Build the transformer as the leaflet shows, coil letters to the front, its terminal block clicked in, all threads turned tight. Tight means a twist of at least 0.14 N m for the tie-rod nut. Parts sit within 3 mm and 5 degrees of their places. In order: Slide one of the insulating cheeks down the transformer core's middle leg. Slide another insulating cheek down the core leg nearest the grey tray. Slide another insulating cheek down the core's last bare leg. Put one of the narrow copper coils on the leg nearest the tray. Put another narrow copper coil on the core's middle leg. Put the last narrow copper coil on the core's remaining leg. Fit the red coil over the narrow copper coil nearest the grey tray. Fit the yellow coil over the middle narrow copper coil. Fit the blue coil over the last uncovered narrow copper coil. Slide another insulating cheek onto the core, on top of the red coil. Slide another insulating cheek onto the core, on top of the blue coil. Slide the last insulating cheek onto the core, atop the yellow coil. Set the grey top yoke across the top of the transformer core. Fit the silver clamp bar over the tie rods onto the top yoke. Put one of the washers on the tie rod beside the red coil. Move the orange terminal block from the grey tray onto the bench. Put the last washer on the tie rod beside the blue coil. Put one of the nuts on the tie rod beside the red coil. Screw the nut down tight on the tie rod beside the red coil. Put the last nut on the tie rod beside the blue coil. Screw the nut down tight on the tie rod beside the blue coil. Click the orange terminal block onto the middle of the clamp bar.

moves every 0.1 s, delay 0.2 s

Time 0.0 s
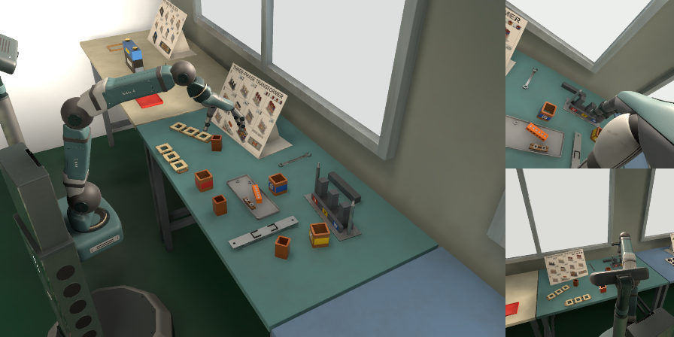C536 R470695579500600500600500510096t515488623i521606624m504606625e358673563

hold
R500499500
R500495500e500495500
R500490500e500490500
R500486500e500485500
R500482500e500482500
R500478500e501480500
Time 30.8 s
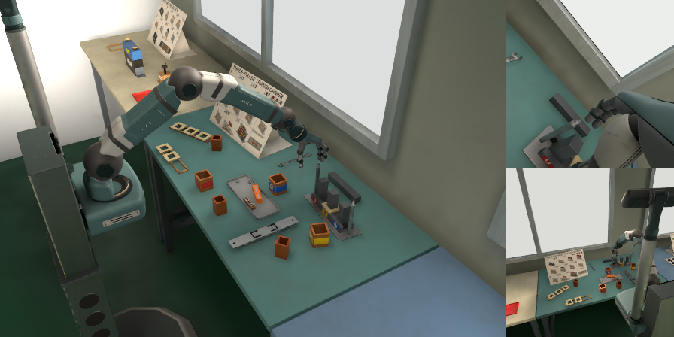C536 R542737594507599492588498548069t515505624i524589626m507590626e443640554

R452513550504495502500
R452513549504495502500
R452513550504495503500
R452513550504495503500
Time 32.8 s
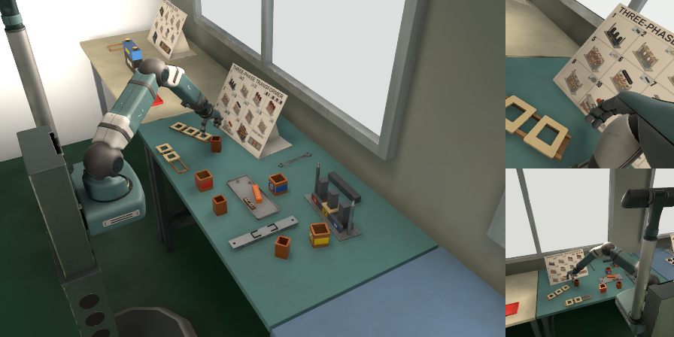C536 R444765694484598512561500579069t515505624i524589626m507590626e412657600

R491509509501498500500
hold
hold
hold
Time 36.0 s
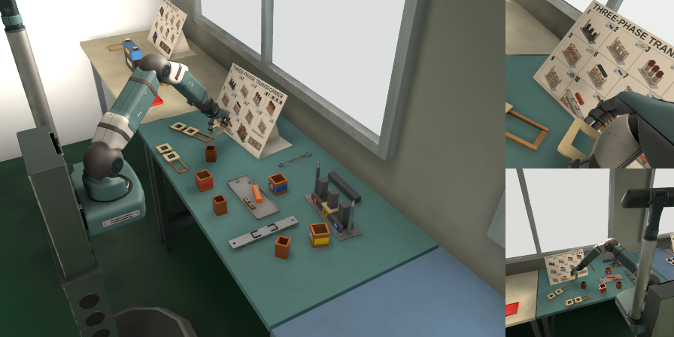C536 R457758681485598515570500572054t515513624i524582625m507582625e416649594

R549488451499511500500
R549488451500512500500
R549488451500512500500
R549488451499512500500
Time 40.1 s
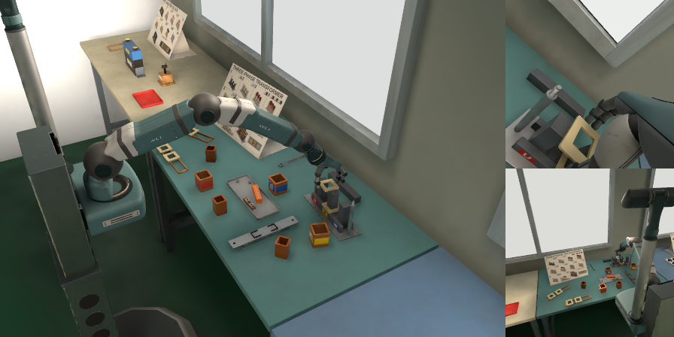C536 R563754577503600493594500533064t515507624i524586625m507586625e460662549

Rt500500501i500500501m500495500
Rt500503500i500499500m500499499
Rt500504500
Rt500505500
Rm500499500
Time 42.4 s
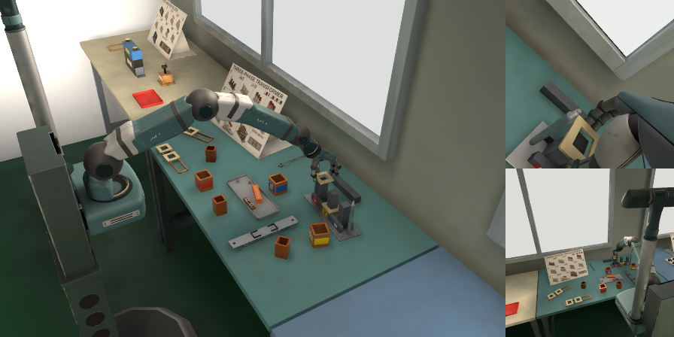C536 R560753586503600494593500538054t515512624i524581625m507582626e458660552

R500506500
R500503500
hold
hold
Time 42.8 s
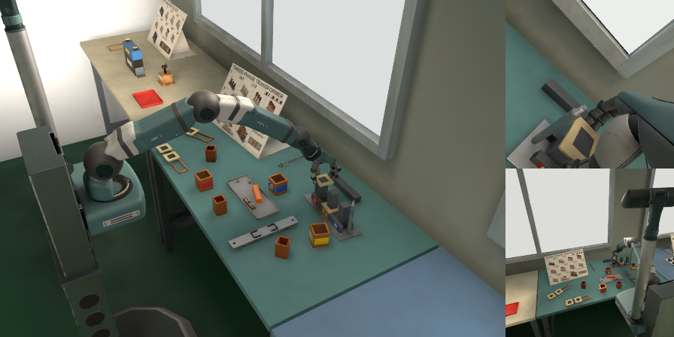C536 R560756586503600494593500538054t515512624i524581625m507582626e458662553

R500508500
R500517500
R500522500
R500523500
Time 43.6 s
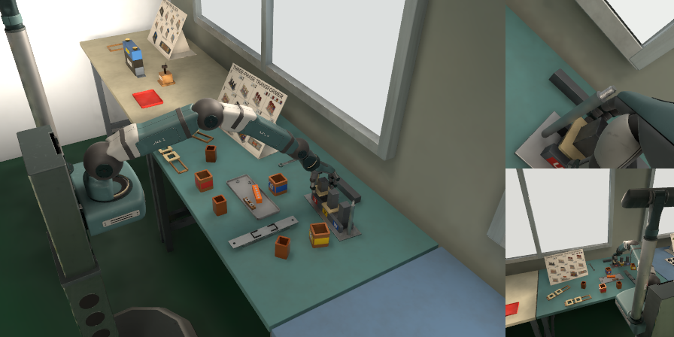C536 R560768586503600493593500538054t515512624i524581625m507582626e461669553

R500507500
R500502500
hold
hold
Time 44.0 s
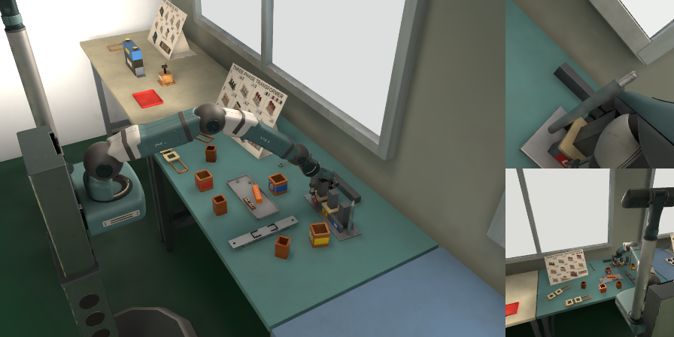C536 R560773586503600494593500538054t515512624i524581625m507582626e462673554

Rt501503500i500498500m500498500
Rt501500500i500499500m500499500
Rt500498500i500502500m500502500
Rt500496500i500505500m500505500
Rt499494500i500507500m500507500
Ri500504500m500505500
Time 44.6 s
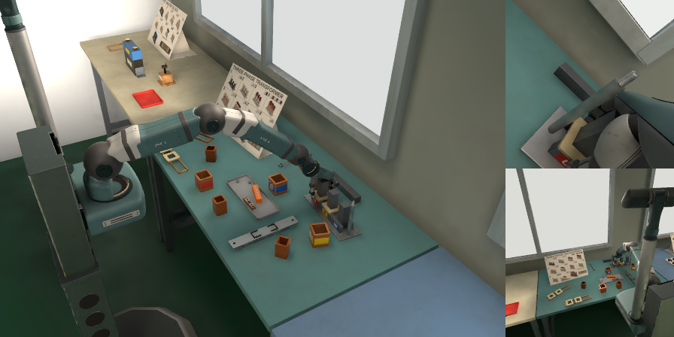C536 R560773586503600494593500538057t516510624i524583625m507583626e462673554

Rt500497500m500502500
hold
hold
hold
R500482500t500501500
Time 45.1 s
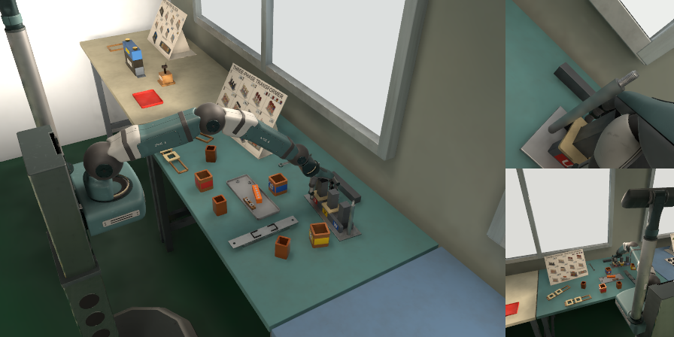C536 R560773586503600494593500538067t515505624i524588625m507588626e462673554

R499462500t500499500i500502500m500501500
R496444503
R492438508500499501500
R482442517500497501500
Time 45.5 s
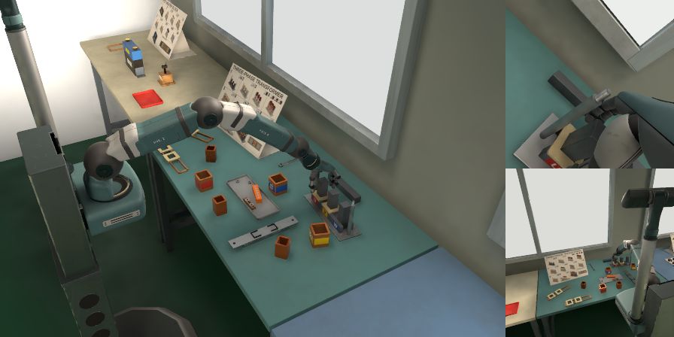C536 R560762587503600494593500538068t515505624i524588625m507589626e460667553

R471452526501496501500
R461472535502496501500
R455490542503496501500
R452504545504496502500
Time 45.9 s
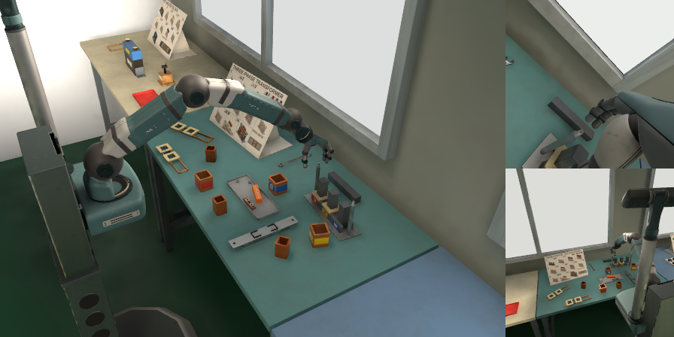C536 R548739597503600496590499543069t515505624i524589625m507589626e448646555

R450510546504496502500
R449512547504495502500
R449512548504495502500
R449513548504495502500
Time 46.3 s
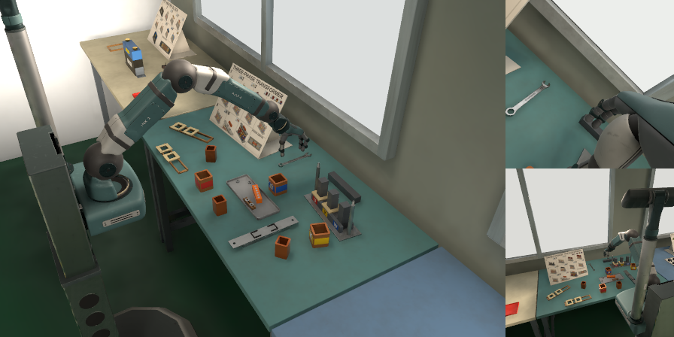C536 R529741614502600501588498548069t515505624i524589625m507589626e442641560

R449512548504494502500
R449512547504494503500
R449512547504494503500
R448513547504494503500
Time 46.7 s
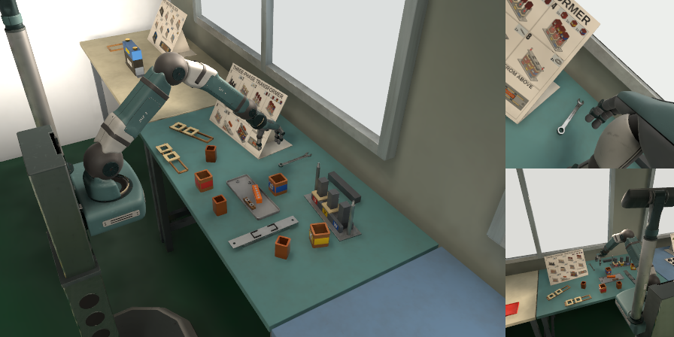C536 R505747636498600508583498556069t515505624i524589625m507589626e433638570

R448512548504494503500
R449512547504494503500
R449512547503494503500
R448513547503494503500
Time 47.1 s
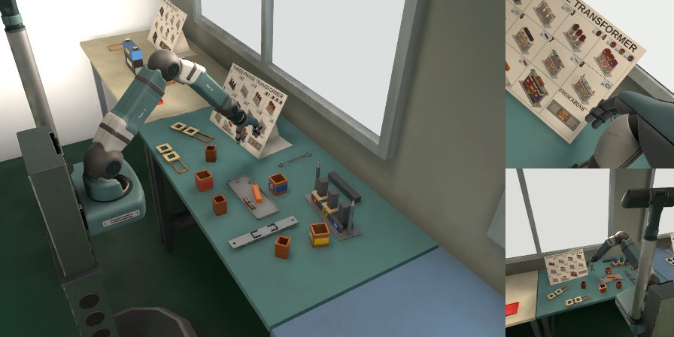C536 R483752656493599513578498563069t515505624i524589625m507589626e426641580

R449512548504494503500
R449512547503494504500
R448512547503494504500
R449512547503495504500
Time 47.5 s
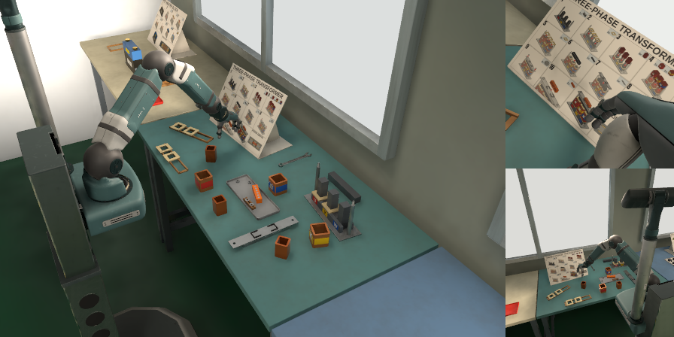C536 R461758676486598515571499570069t515505624i524589625m507589626e419647591

R449512546503495504500
R450512545503494503500
R452512544503494502500
R457511539502494502500
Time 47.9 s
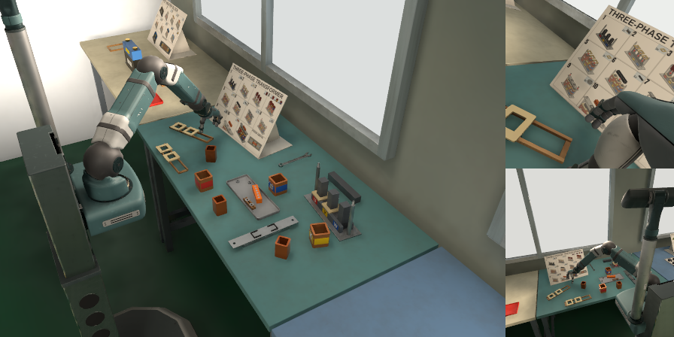C536 R442763694480596517566500575069t515505624i524589625m507589626e412653598

R464511533501494501500
R473512524500495500500
R481513517501497500500
R490508509501499500500
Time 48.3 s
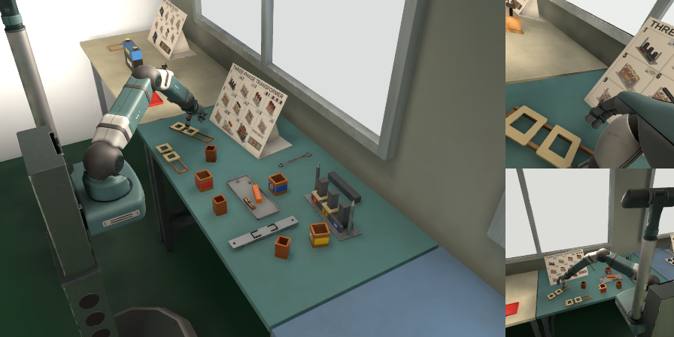C536 R424769711477596516558501581069t515505624i524589625m507589626e404667608

hold
R499499500
hold
R500502500
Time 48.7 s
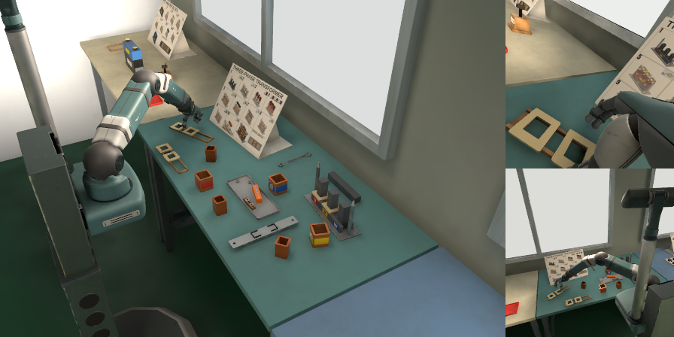C536 R421771713476596517557500582069t515505624i524589625m507589626e403670609

R500510500
R501519499
R501521500
R500516500
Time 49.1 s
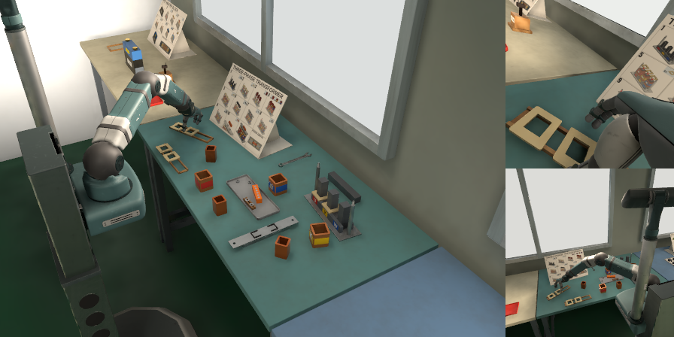C536 R421775713476596517557500582069t515505624i524589625m507589626e403673610

R500509499
hold
hold
R500500500t500507500i500494500m500494500
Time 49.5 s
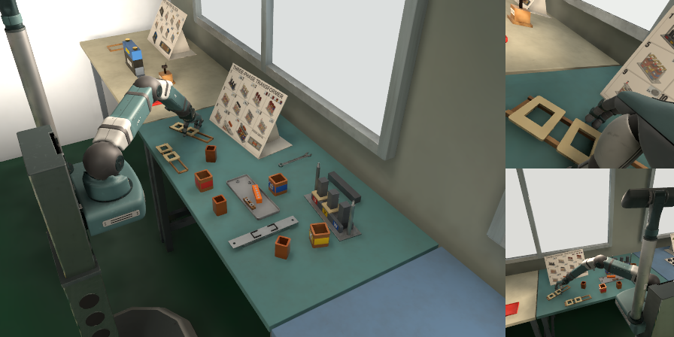C536 R421779713476596517558500582069t515505624i524589625m507589626e403676611

Rt500512500i500488500m500488500
hold
Rt500504500i500499500m500498499
Rt500507500i499500500m499500499
hold
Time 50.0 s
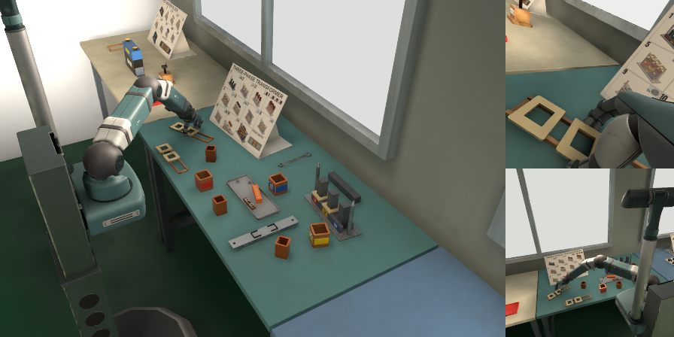C536 R421780713476596517558500582054t515511624i524581626m507581626e403676611

Ri499497500m500497500
Rm500496500
hold
R501497499m500496499
R506486493500501500500t500506499
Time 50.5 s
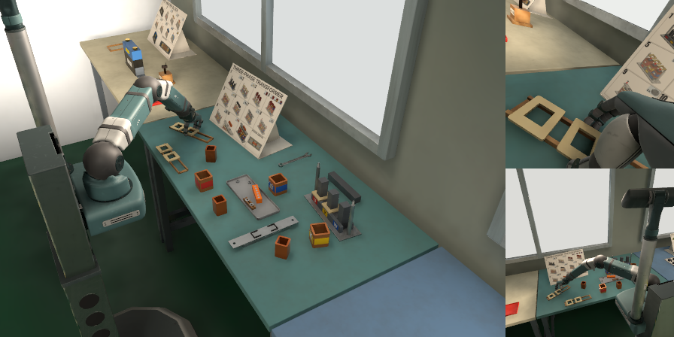C536 R421779713476596517558500582054t515513625i523582626m506582626e403676611

R514474485500503500500
R527469472500505500500
R538472461499506499500
R543475456499507499500
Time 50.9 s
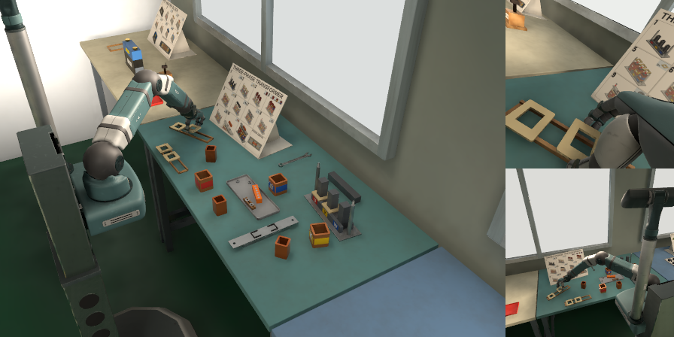C536 R426772708477596518560500580054t515513624i523582626m506582625e404670608

R545478453499508499500
R546483452498509500500
R547486451498509500500
R548488451498509499500
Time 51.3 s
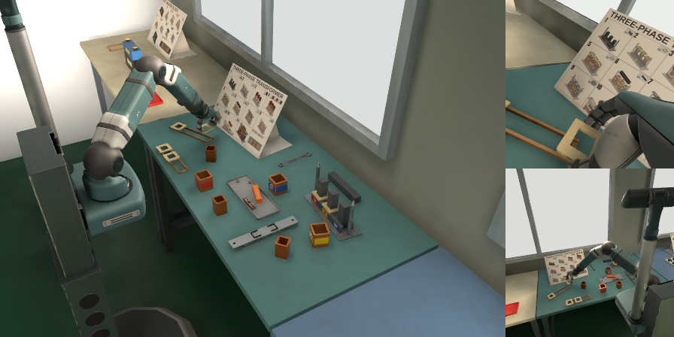C536 R444762690480596520569499573054t515513624i523582626m506582625e411653599

R548489450499510499500
R549489450499510499500
R549489450498510499500
R549490450498511500500
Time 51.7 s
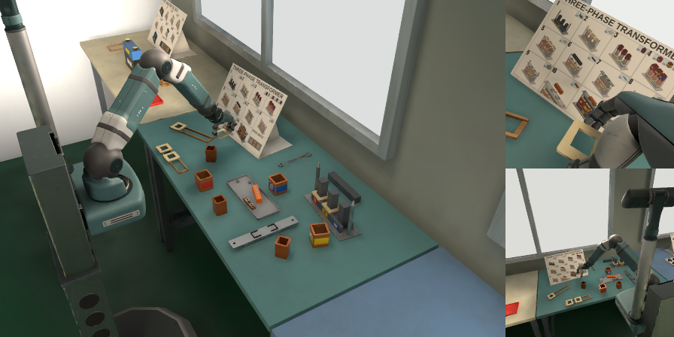C536 R466756666485596522580499560054t515513624i523582626m506582625e420642585

R549490450498511500500
R549489450498511499500
R548489450499511499500
R549489450499511499500
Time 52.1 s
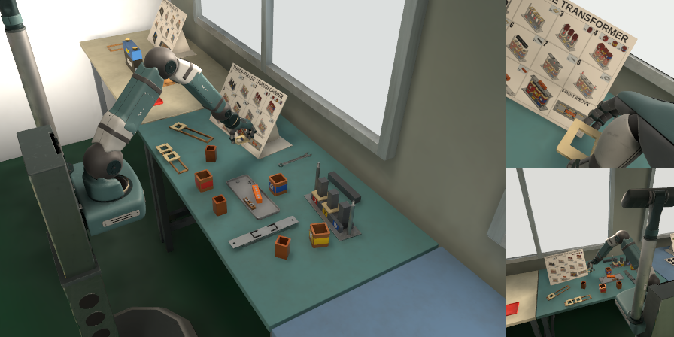C536 R484752648488597521587500549054t515513624i523582626m506582625e425638577

R549489449498511500500
R549489450498511500500
R548489450499510499500
R548489449499510499500
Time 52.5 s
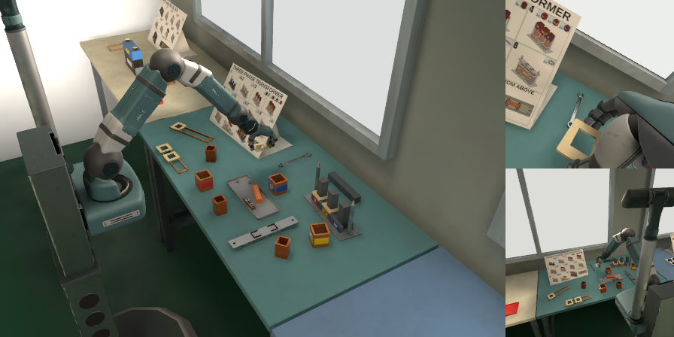C536 R505747627492597521594500533054t515513624i523582626m506582625e431635567

R548489449498510499500
R548489450498510500500
R548490450499510500500
R548491449499509499500
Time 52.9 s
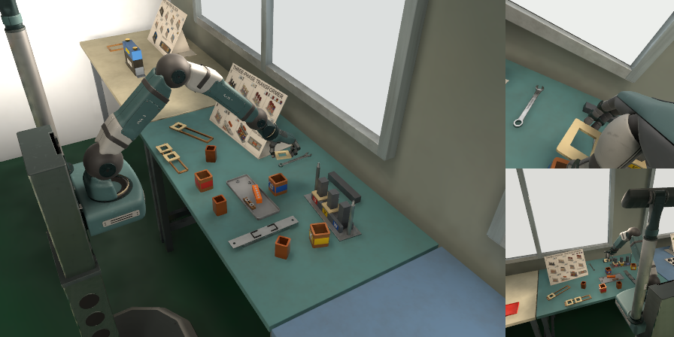C536 R525742607496598520598500519054t515513624i523582626m506582625e438635558

R548494449499509499500
R547502450499509500500
R547510451499508500500
R544515453499507499500
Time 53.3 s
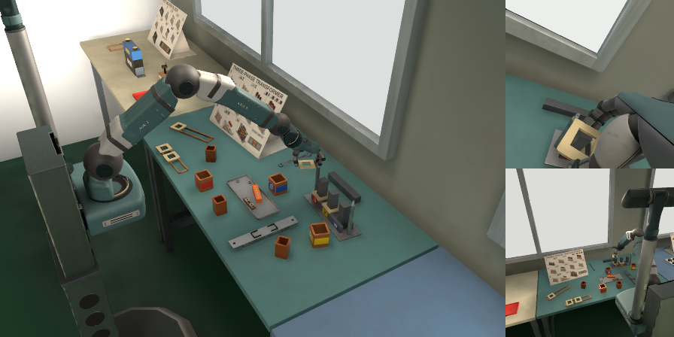C536 R548740583499598519600501503054t515513624i523582626m506582625e448642548

R541518456499507499500
R535518462500506499500
R527518471500505499500
R517519482500503499500
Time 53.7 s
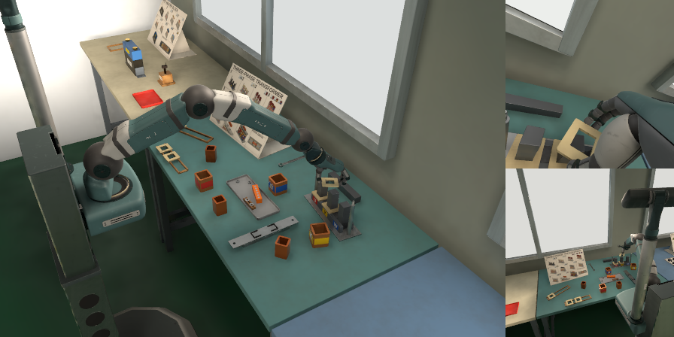C536 R564746567501598518600501493054t515513624i523582626m506582625e456653543

R508518491
R503511496
hold
hold
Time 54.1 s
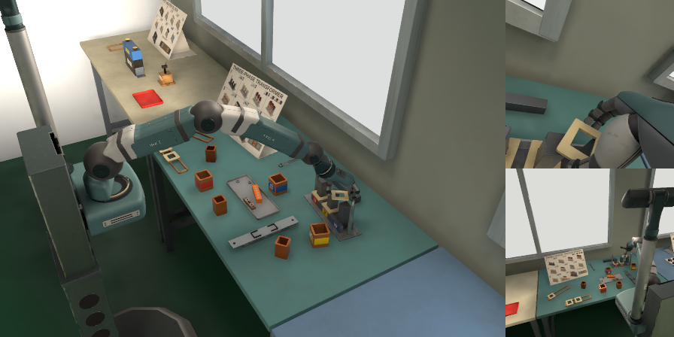C536 R571753560502598518599500489054t515513624i523582626m506582625e462663540

hold
R499501501496494500500
R499503502491487501500t499505500i501498500m500498500
R500502503488483500500t499504500
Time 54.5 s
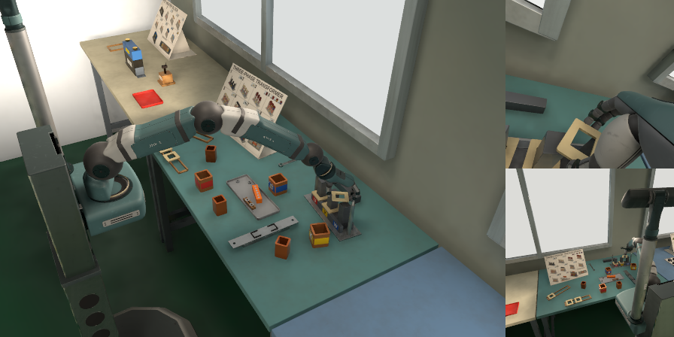C536 R571754560502599517600500490054t515513624i523582626m506582625e462664540

R500500503487481499500
R499500503486481498500
R499500503487481497500t500504500
R499501502487481496500
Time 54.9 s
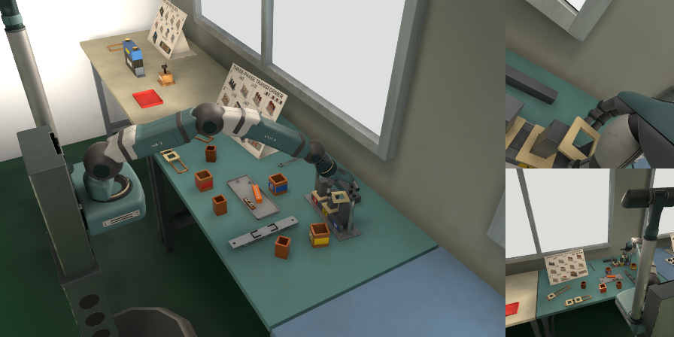C536 R571754560501600496598500520055t514512624i524582626m506582626e463666541

R499501502488483496500t500503500i500499500m500498500
R499501501492489498500t500501500m500499500
R499500500497496499500t500499500i500501500m500501500
R500500500t500497500i500503500m500503500
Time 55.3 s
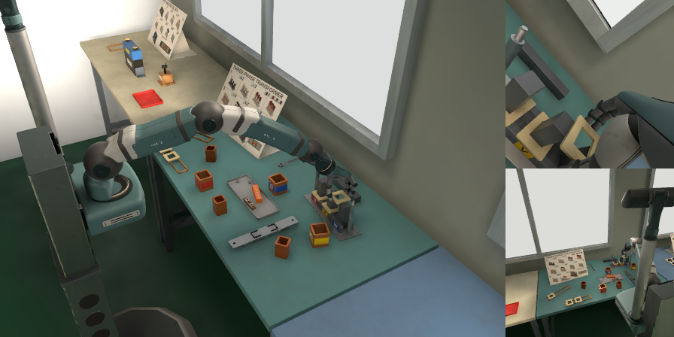C536 R571754560509598481591500541055t514512624i524582626m506582626e462665542

Rt500496500i500504500m500504500
hold
hold
Rt501499500
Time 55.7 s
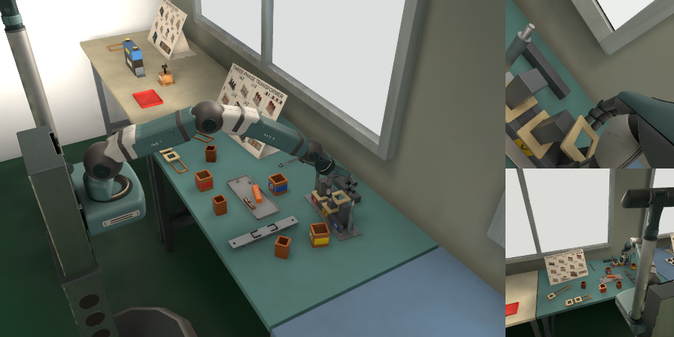C536 R571754560509598480591500542063t514508624i524586626m507586626e462665542

Rt501505500i499495500m500495500
Ri499491500
Ri500496500m500495500
Rt500499500i500501500m500494500
Rt500503500i500499499m500499499
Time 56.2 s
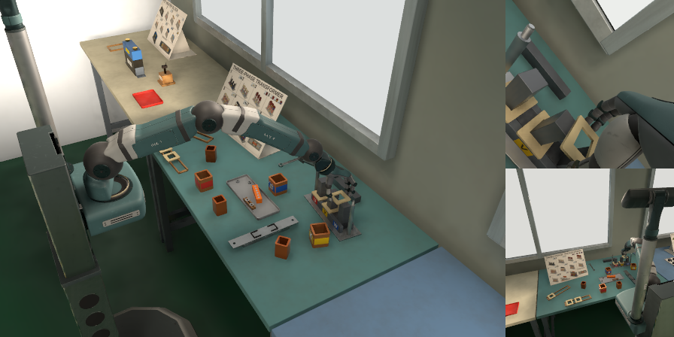C536 R571754560509598480591500542055t515511624i524581626m506582626e462665542

Rt500504500m500499499
Ri500498500
hold
Ri500498500
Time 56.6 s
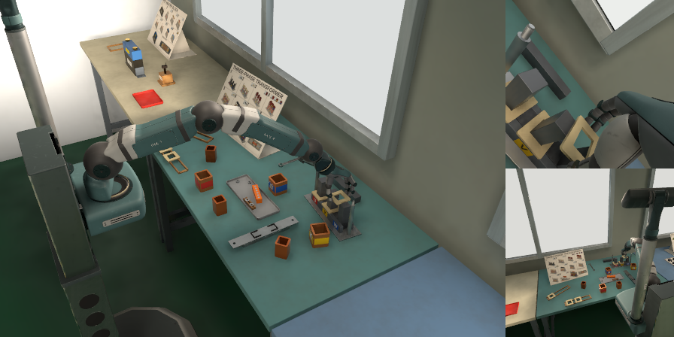C536 R571754560509598480591500542055t515511624i524581625m507581625e462665542

hold
hold
R501494497500501500500t501506500i500497500m500497500
R503489492t501507500
R506491486500503500500i499496500
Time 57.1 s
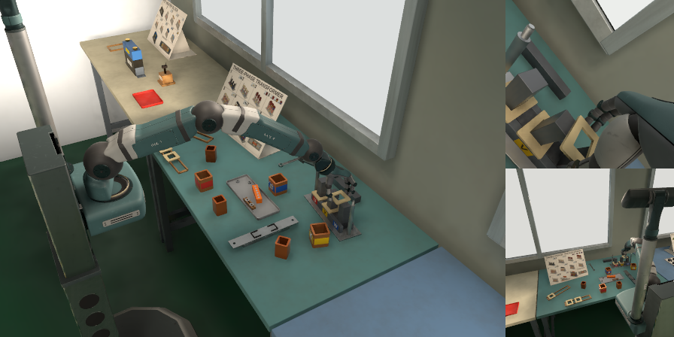C536 R571754560509598480591500542055t515511624i524581625m507582625e462665542

R509497482501504500500m500496500
R508501483
R506502488500502500500t500507499i500496500
R503501493
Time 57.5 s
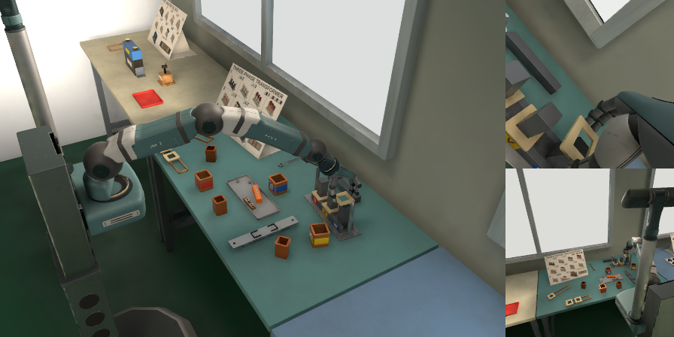C536 R574752554508598481592500538054t515511625i524581625m507581626e463666539

hold
R500500499
hold
hold
R500502500
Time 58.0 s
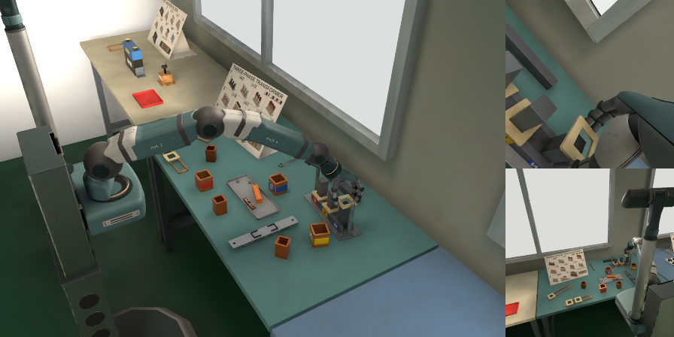C536 R574752552508598481593500537054t515512624i524581625m507581626e463667539

R500505500
R500507500
R500507500
R500506500
R500505500
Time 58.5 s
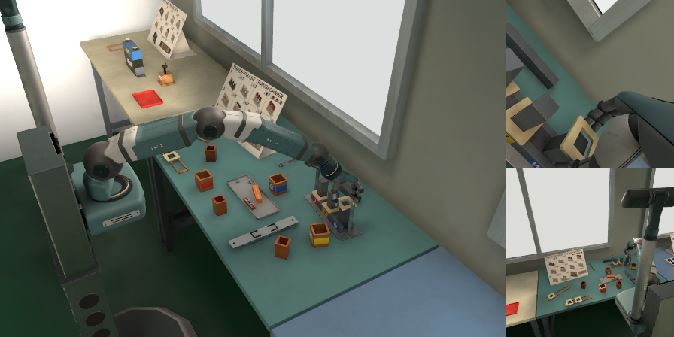C536 R575754552508598481593500537054t515512624i524581625m507581626e464668539

R500503500
hold
hold
R500508500
